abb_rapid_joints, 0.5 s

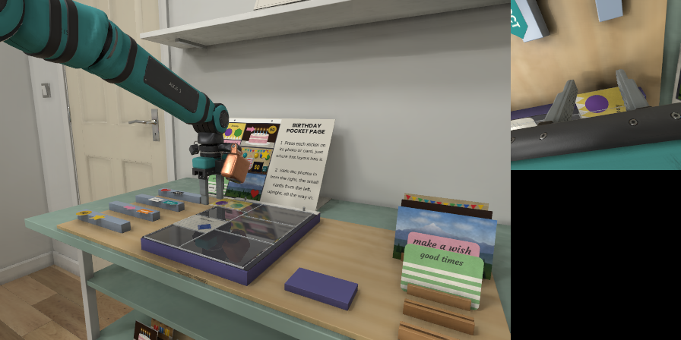R joints 10 15 96 0 69 96, 776 -126 45, 0 0 -100, 96 -28 0, 56. Camera -8 -464 288, 95 26 -19, 26 -97 0
MoveAbsJ [9.9,14.6,96.0,-0.1,69.1,96.4], vmax, fine, tool0;
g_MoveTo 55.7;

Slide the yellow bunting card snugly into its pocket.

MoveAbsJ [12.2,14.4,96.4,-0.1,69.0,94.1], vmax, fine, tool0;
